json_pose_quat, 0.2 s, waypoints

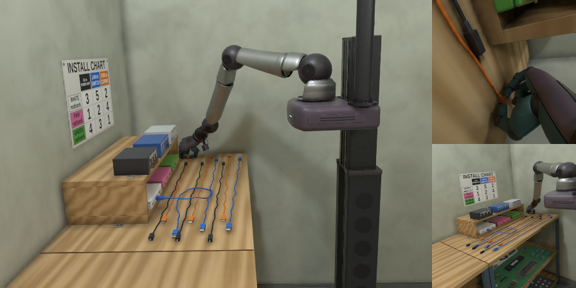R 583 -444 0, 5 -58 -82, 100 9 -1, 4, tips 18 33 106, 19 60 107, 7 43 70, -10 40 62, -21 40 56. Base. Camera 341 1432 496, 5 -97 -22, -100 -4 -5
{"arm": {"position": [0.583, -0.444, 0.000], "rotation": [0.221, 0.643, 0.704, -0.207], "gripper": 0.004, "thumb": [0.018, 0.033, 0.106], "index": [0.019, 0.060, 0.107], "middle": [0.007, 0.043, 0.070], "ring": [-0.010, 0.040, 0.062], "little": [-0.021, 0.040, 0.056]}, "base": [0.000, 0.000, 0.000]}

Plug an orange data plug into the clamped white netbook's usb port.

{"arm": {"position": [0.581, -0.444, 0.011], "rotation": [0.220, 0.643, 0.704, -0.208], "gripper": 0.000, "thumb": [0.019, 0.044, 0.101], "index": [0.020, 0.048, 0.102], "middle": [0.007, 0.043, 0.067], "ring": [-0.010, 0.040, 0.059], "little": [-0.021, 0.040, 0.055]}}
